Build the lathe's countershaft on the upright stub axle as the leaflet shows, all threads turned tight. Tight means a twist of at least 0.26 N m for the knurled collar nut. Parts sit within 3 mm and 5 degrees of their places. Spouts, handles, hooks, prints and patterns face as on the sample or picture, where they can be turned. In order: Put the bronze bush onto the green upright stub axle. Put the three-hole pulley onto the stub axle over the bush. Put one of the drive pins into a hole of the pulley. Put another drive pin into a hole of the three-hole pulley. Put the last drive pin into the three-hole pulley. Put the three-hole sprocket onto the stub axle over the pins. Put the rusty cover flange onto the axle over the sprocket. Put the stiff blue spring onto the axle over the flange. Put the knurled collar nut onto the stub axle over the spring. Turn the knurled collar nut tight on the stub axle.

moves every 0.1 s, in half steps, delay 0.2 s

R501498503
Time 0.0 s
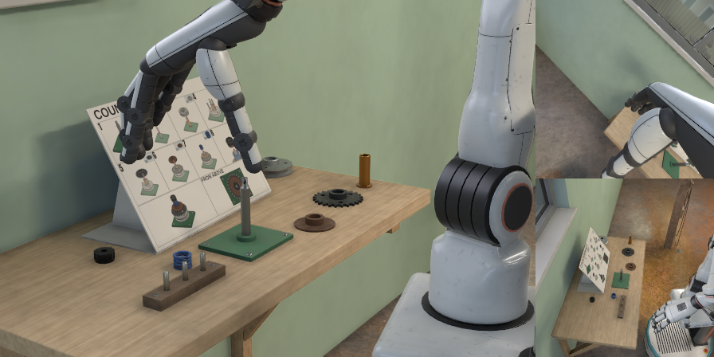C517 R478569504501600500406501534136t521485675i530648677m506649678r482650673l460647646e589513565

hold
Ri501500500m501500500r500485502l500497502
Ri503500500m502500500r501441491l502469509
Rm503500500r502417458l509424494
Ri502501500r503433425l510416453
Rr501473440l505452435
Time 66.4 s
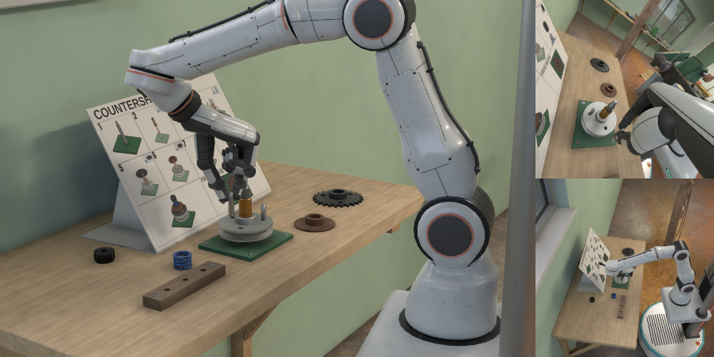C517 R483628646506600502592493538000t521553676i523578678m509564589r486561579l469560572e543538592

R509518512500512500500
R505508504
R502502501t503511497i502488496
R503500499502500501500t503507498i501492497
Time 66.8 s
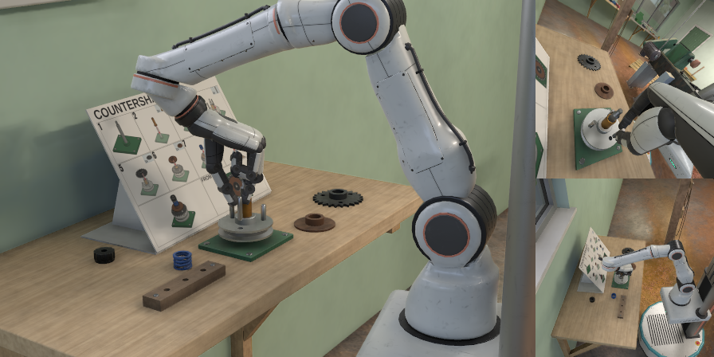C517 R485632650507600501596493527000t521553676i523578678m509564589r486561579l469560572e541539596

hold
Ri501492498
Rt501508498
hold
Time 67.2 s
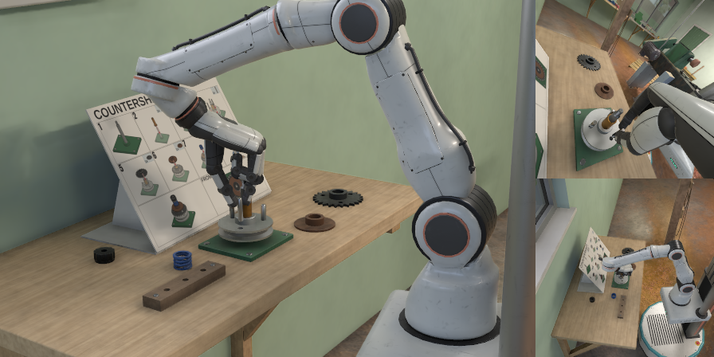C517 R485632650507600502596493527000t522552676i523579678m509564589r486561579l469560572e541539596

R501498498
hold
hold
hold
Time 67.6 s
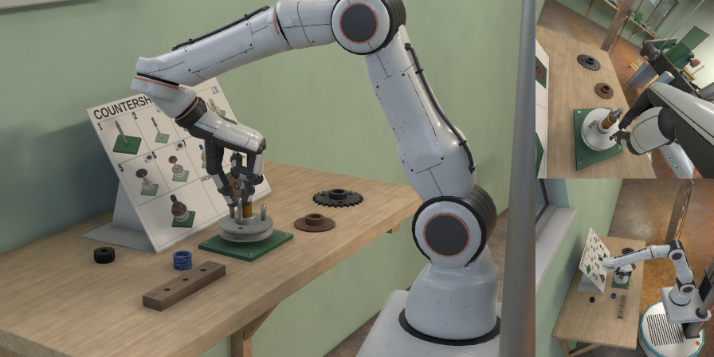C517 R485632650507600502596493527000t522552676i523579679m509564589r486561579l469560572e541539596

R503508499
R505516498
R505516498
R502514501
R502512501
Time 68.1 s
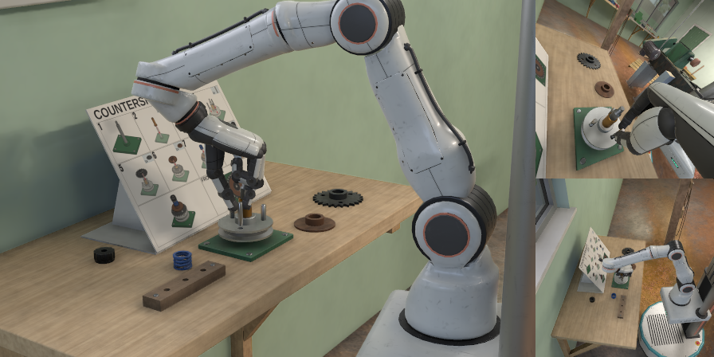C517 R485635650507600502596493527000t522552676i523579679m509564589r486561579l469560572e540539596

R502510501
R503506499
Rt501510497i501490496
Rt502511497i502488496
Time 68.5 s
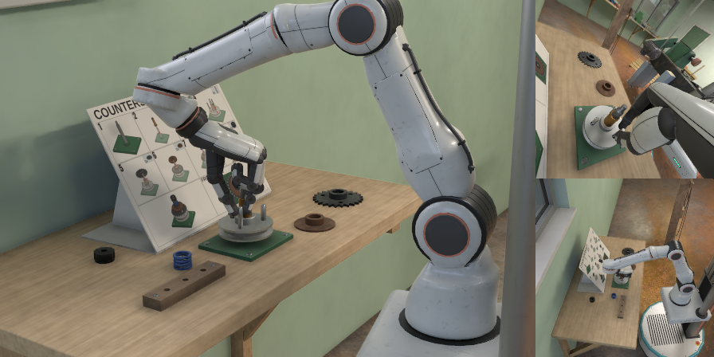C517 R485637650507600502596493527000t522553676i523579679m509564589r486561579l469560572e540540596

Rt502513496i502487495
Rt502516495i503484494
R503506499t502517494i503483493
R503508499t501513496i502487496
R502504501t500504499i500496499
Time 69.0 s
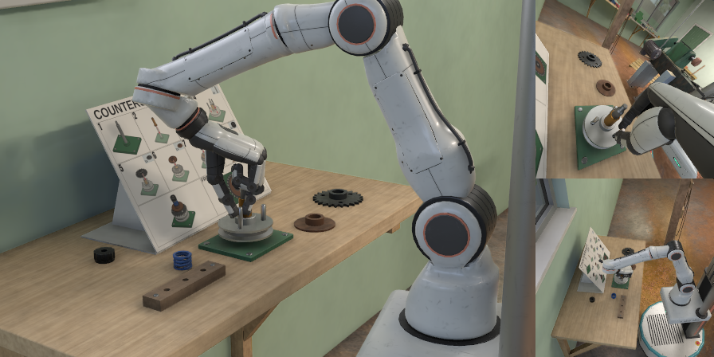C517 R485637650507600502596493527000t522553676i523578678m509564589r486561579l469560572e540540596

R502500501t500499500i499500500
R502496501t500498500i500501499
R502492501t501498500i500501499
R502478501t501498500i500502500
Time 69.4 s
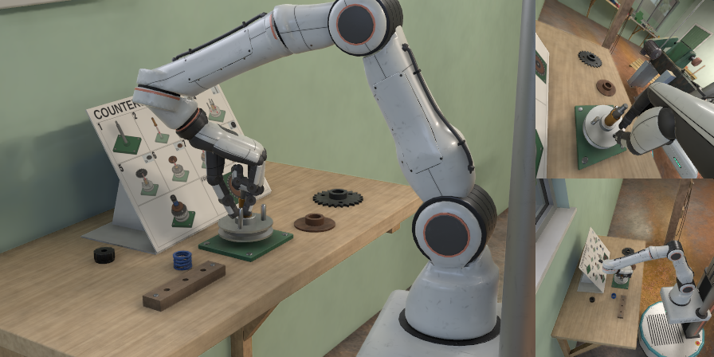C517 R485637650507600502596493527000t521552676i523580679m509564589r486561579l469560572e540540596

R499466497t500495500i499507500m500499502r500499502l500499502
R481472493t500489500i499512500m500501505
R462486488t500485500i499515500m500500507r500497508l501497507
R462498488i499512500m499498511r500498505l502496506
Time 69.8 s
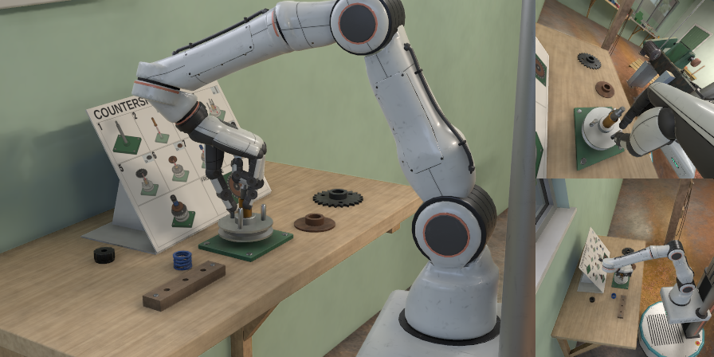C517 R484632650506600502596493527006t522547676i522585678m509564590r486561580l468559573e540540596

R475504493r500496506l501498507
R489514496m500500503r500497505l501499505
R499522497m500500503l500501504
R503522499r500500503l501500503
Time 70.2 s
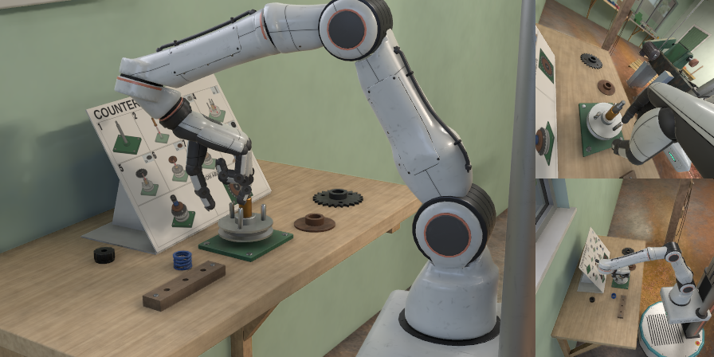C517 R477632648507600502596493527025t522534676i522599678m509562602r486556588l469555581e535542596

R503524499r500501502
R503524499m500500502r500501502
R503524497497500501500r500501502
R503520497
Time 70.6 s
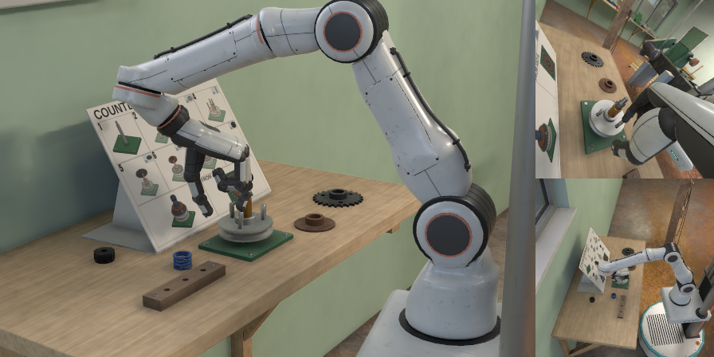C517 R477635648507600503596492527026t522534676i521600678m509562604r486556592l470555585e534543597

Ri500499501
hold
hold
R503524499
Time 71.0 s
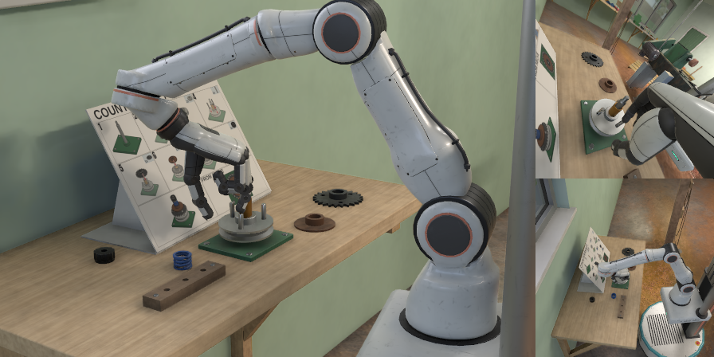C517 R477636648509600503596491527025t522534676i521599677m509562605r486557594l470555585e533543597

R503526499
R504530499
R504532499i500501501
R504532499i500502502
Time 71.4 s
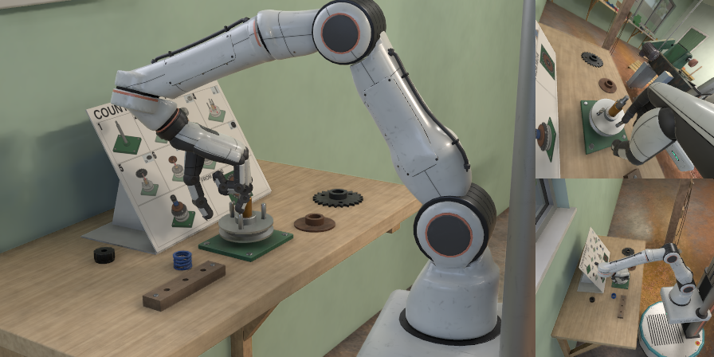C517 R477636648509600504596490527025t522534676i521598677m509562605r486557594l470555585e533543597

R503532499
hold
Ri500503502
R504530499
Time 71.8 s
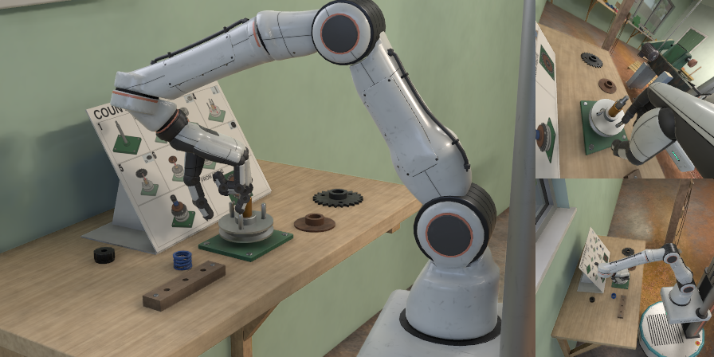C517 R477636648509599504596490527025t522534676i521597678m509562605r486557594l470555585e533543597

R504516501i499504501
R502496505i499504501
R503466503
R505438498
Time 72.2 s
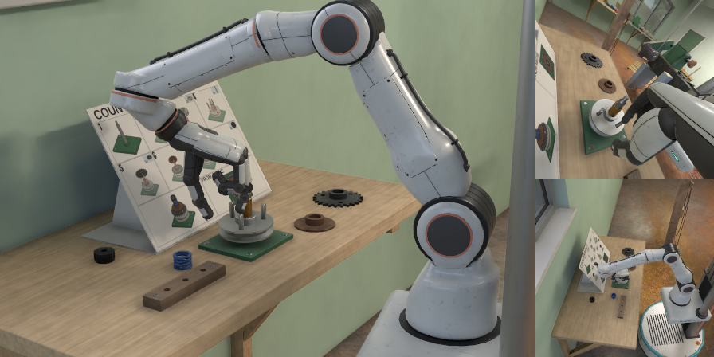C517 R477635648510599503596490527026t522534676i521600679m509562605r486557594l470555585e533544597

R503416497i500499499
R502416501i500498499
R501438503
R502462501
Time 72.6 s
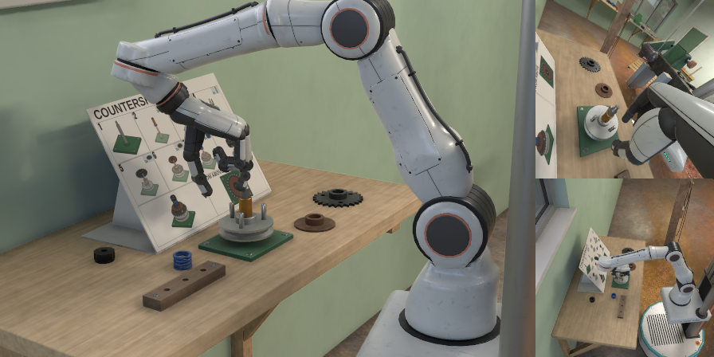C517 R477622648507600502596493527026t522534676i521600679m509562606r486557594l470555585e537541596

R502484501
R500494500
hold
R503500499
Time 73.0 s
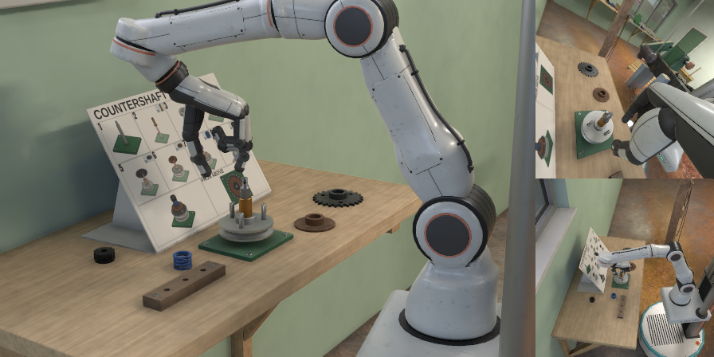C517 R477615648507600502596493527026t522534676i521599678m509562606r486557594l470555585e538541595

hold
Rt499495502i501507502m499500506
Rt499480503i502522503m498505529
Rt500467502i506536501m497535559
Rt501464498i506533498m499567559
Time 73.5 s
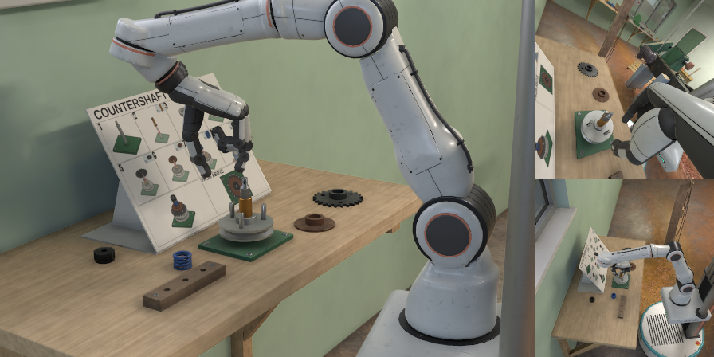C517 R477615648507600502596493527028t522532677i522601679m509562607r486557594l470555585e538540595

Rt500471496i508524496m502577536
Ri507512497m502545509
Rt500493498m502522500
hold
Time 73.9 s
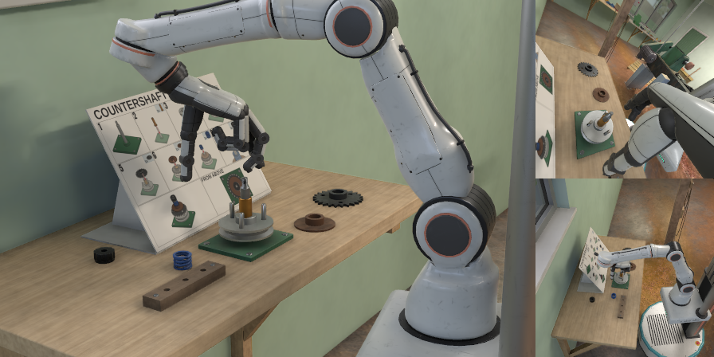C517 R477615648507600502596493527123t522491677i529643679m507627677r486557594l470555585e538540595

hold
hold
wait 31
R506490506t500505501i500499500m500498500
R515482516500498500500t500512502i500494501m500492501
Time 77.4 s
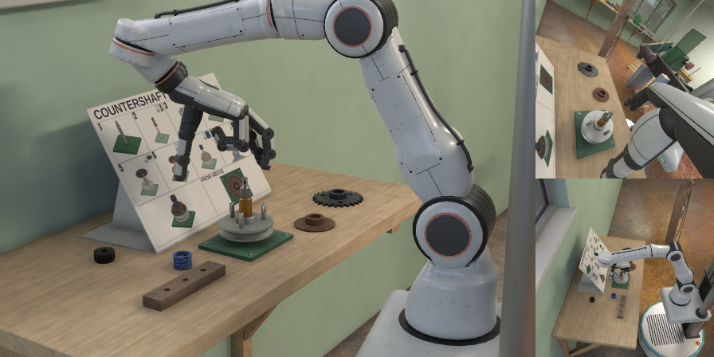C517 R477615648507600502596493527136t521484675i534648677m509649677r486557594l470555585e538541595

R533482537499494502500t500516501i500489500m500487500
R551492559499492502500t500513500i500487500m500488500
R562504575499492502500t500511500i500489500m500488500
R565514579499490502500t500511500i500488500m500488500
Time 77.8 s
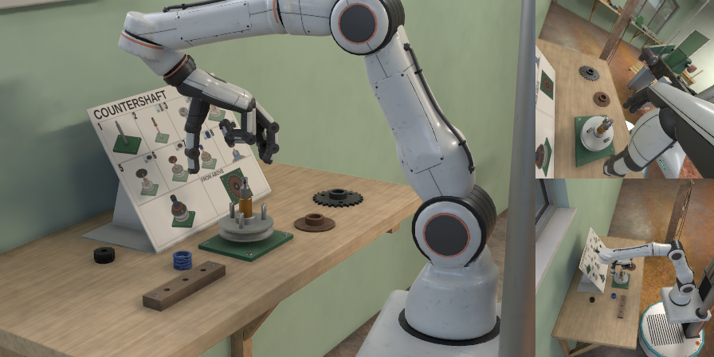C517 R482612654506600502595494530117t522499677i534638678m509638678r486557594l470555585e541539596

R568520582501490503500t500514500i500487500m500488500
R568522582502490501500t500513500i500488500m500488500
R568524582502490501500t500510500i500488500m500488500
R568528582502490501500t500509500i500488500m500488500
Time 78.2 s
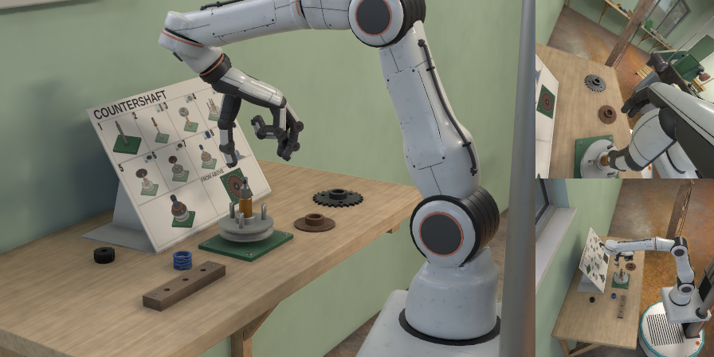C517 R497617673504600500593496538082t522517677i534620678m509620678r486557594l470555585e550537598

R567528579501492503500t500508500i500488500m500488500
R567530579502492501500t500497500i500499500m500499500
R567530581502490501500t500503500i500498500m500498500r500501499l500500499
R565532580502490501500t500501500i500498500m500497500r500501500l500500499
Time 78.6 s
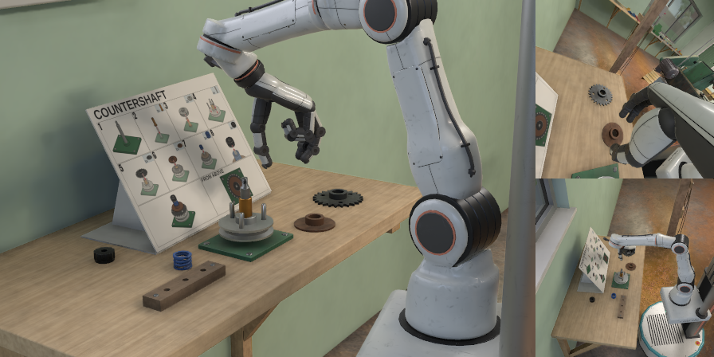C517 R511623692503600500590498544061t522525677i534607678m509607678r486557594l470555585e554536602

R565534579502490501500t500505500i500495500m500495500l500501500
R565536579502490501500t500501500i500499500m500499500l500500501
R564540576503490503500t500508499i500497500m500497499r500500498l500500499
R562544575504490501500t500502500i500499500m500498500r500499500l500499500
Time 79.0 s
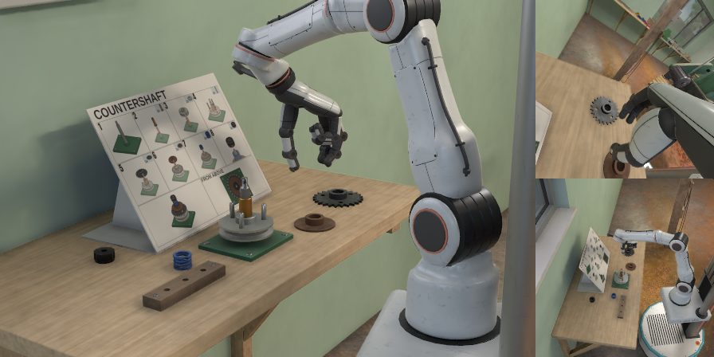C517 R523630707502600499586499550056t522527677i534604678m509604678r486558594l470556584e555537606

R555546566502492501500t500503500i500498500m500498500l501500500
R547548557502492501500t500499500i500501500
R531540537502494501500i500501500
R515530518i500501500m500501500
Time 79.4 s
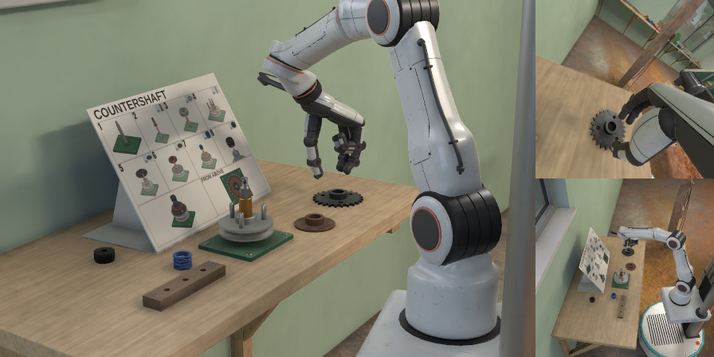C517 R535640723500600498583501556050t522531677i534602678m509602678r486557594l470555584e557540614

R502514505504498499500i500499500
Ri500499500
hold
hold
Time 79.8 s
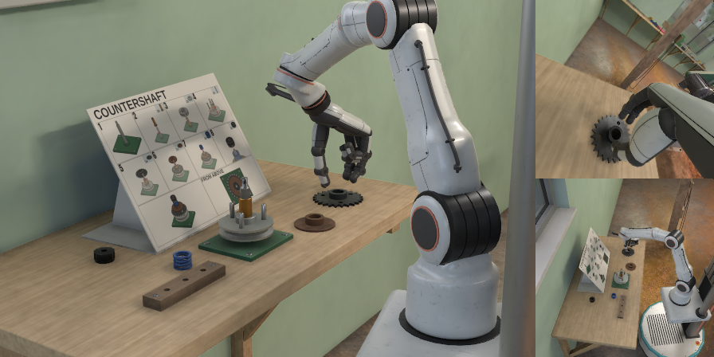C517 R538646727500600499581501558051t522530676i534603678m509603678r486557594l470555584e557541618

hold
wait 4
R499508497
R499520496
R501530496
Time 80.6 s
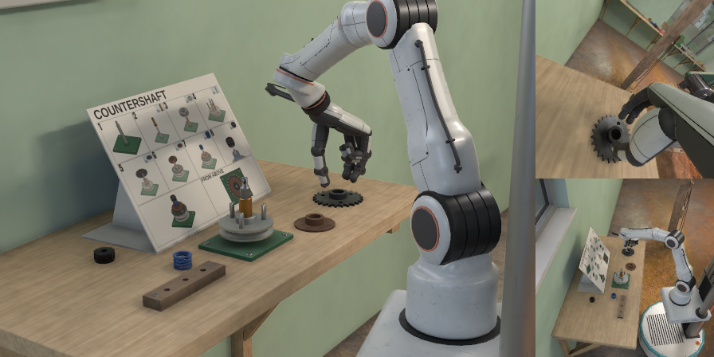C517 R538646727500600499581500558051t522530676i534603678m509603678r486557594l470555584e557541618

R501532498
R501524498
R501512498
R501502498500500500500
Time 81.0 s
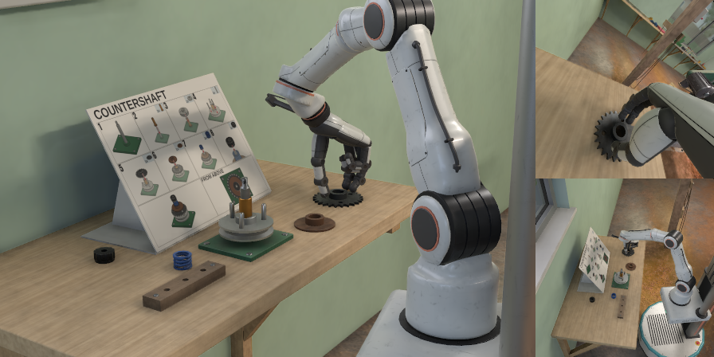C517 R538653726500600499581500558051t522530676i534603678m509603678r486557594l470555584e556543620

R501500498
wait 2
R501500498t500505500i500495500m500495500
R501502498t500510500i500489500m500489500
Rt500511500i500488500m500488500
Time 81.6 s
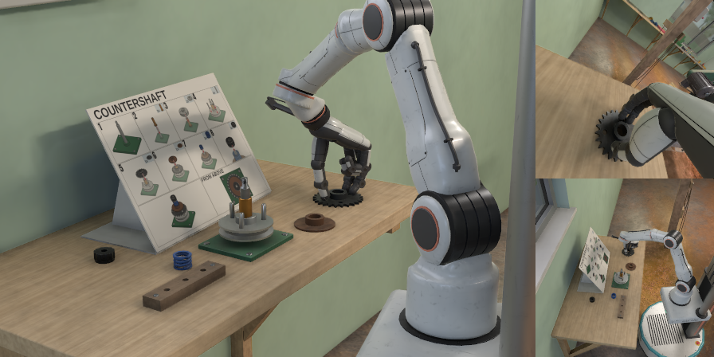C517 R538653726500600499581500558049t522531676i534601678m509602678r486557594l470555584e556543620

Rt500510500i500495500m500495500
Rt500505499i499497499m500498499
Rt501520494i498490497m500491496r499501497l500501497
Rt503533488i498482494m499484493r500500496l500500496
Rt504537487i498481494m499482493r500500496l501500496
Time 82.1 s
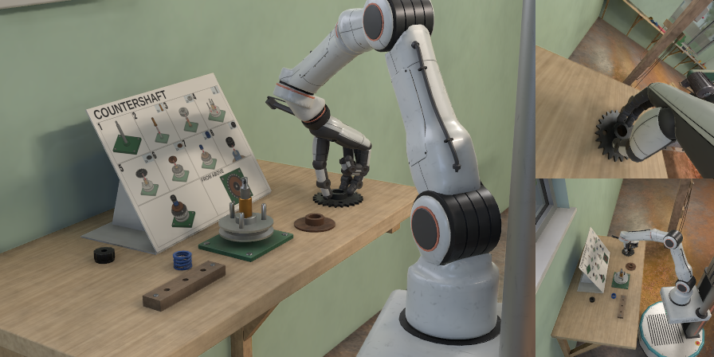C517 R538653726500600499581500558036t521538677i534594679m509595678r486557594l470555584e556543620

R501500498t504538487i497479494m499480493r500500496l501501496
R501492498t504537487r500500496
R499482496r500501496l500501497
R494460492r500501496l500501497
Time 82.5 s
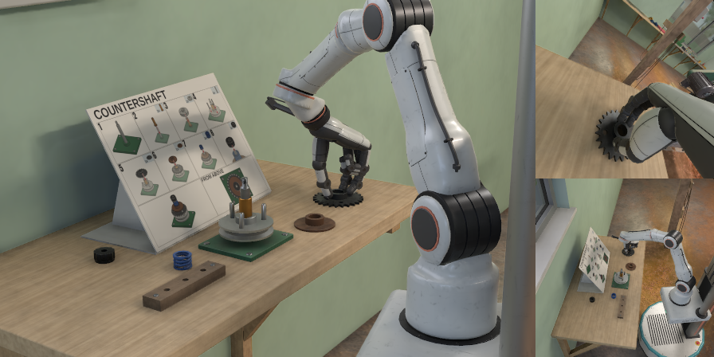C517 R538653726500600499581500558033t522539676i534593678m508593678r486557588l470557579e556543620

R488438485500498500500
R477422469r499501496l500501497
R464420451500498500500
R453424436500496500500
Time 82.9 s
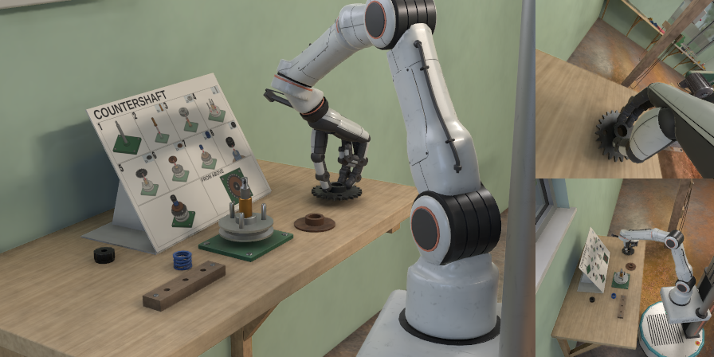C517 R537647725500600499581500559033t521539676i534593678m508593678r486558584l470558576e557541617

R445434427500496500500m500481492r500502498l500501498
R444446425500496500500
R442452424498496499500
R442456424497496501500r499502499
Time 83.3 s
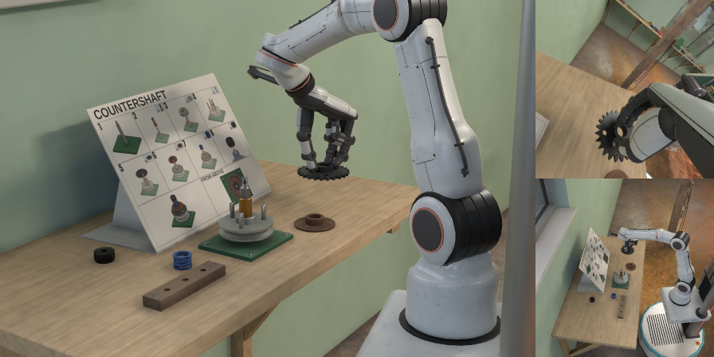C517 R526630710500600500580500561033t521539676i534593678m509593678r486559580l469559573e559535603

R439458421497496501500
R439460421497496501500
R439464421497496501500
R437466420497496501500
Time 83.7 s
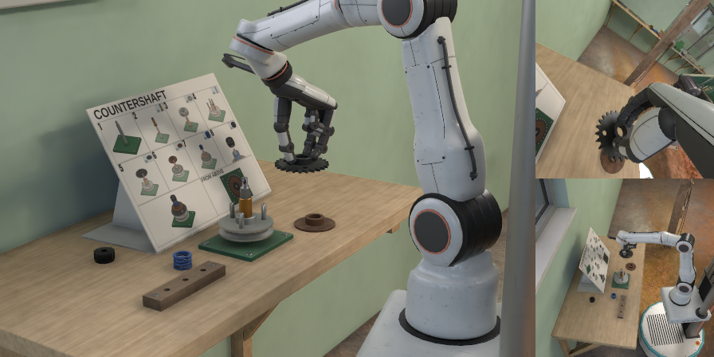C517 R513622693501600500578499563033t521539676i534592678m509593678r485561579l469560572e561533595

R436466418
R438472418498496499500
R438476418
R442486424497496501500
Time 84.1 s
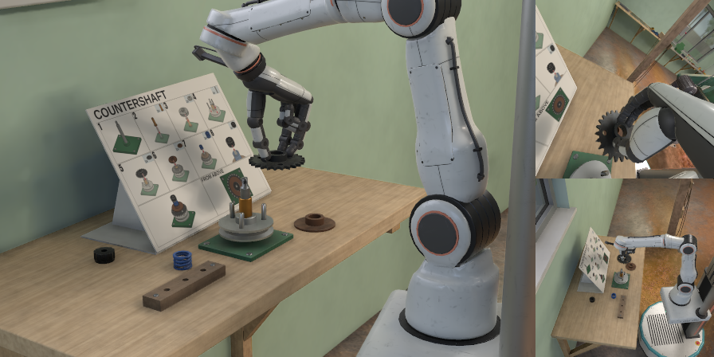C517 R500615676501600501576499565033t521539676i534592678m509593678r485561579l469560572e560533591

R450498433
R467510456499498502500
R484516479
R496510494497498501500
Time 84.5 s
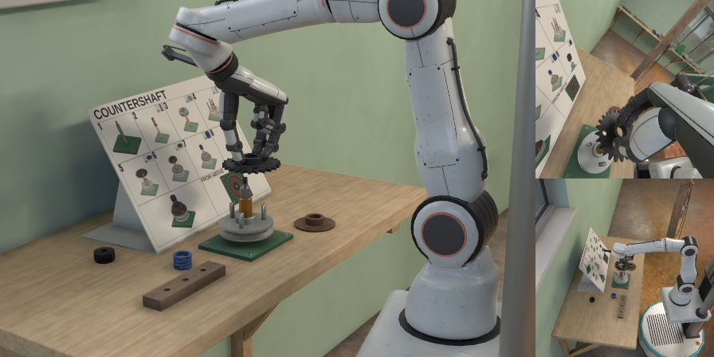C517 R489613662501600501575499566033t521539676i534592678m509593678r485561579l469560572e558533589

hold
hold
hold
hold
